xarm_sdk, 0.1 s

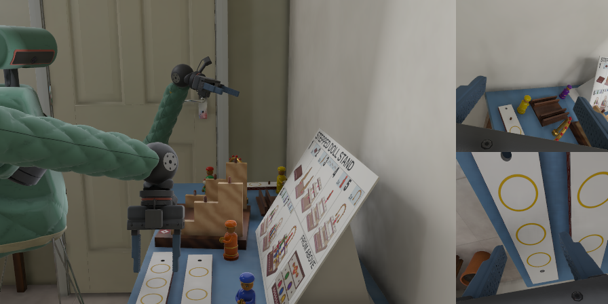R 308 -630 46, -13 -32 -94, 92 -38 0, 67. L 750 26 324, 56 -79 -26, -78 -60 15, 110. Camera 119 -1446 468, 38 90 -22, 92 -39 -1
right.set_servo_cartesian([308.2, -630.2, 46.0, 179.9, 19.9, 67.5])
right.set_gripper_position(514)
left.set_servo_cartesian([749.8, 26.4, 324.0, 150.3, -72.5, -24.0])
left.set_gripper_position(850)

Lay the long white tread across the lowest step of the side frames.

right.set_servo_cartesian([306.1, -634.6, 24.5, 179.9, 19.9, 67.5])
right.set_gripper_position(510)
left.set_servo_cartesian([749.9, 26.3, 323.9, 150.2, -72.5, -23.9])
